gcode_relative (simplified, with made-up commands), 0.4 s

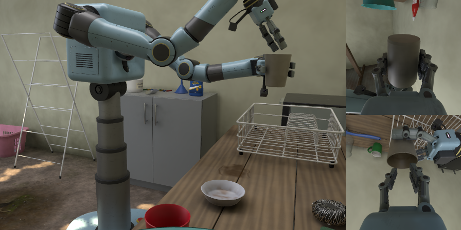R 711 -78 372, 53 20 -83, -35 94 1, 33. L 711 -94 300, 35 -94 -1, 94 35 -1, 71. Camera 774 -1041 348, -40 89 -21, 91 41 0

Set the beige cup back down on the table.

T1 G91 G1 X0.2 Y0.6 Z0.7 A0.0 B0.0 C0.0 S96.9
T2 G91 G1 X0.0 Y0.0 Z0.0 A0.0 B0.0 C0.0 S69.7
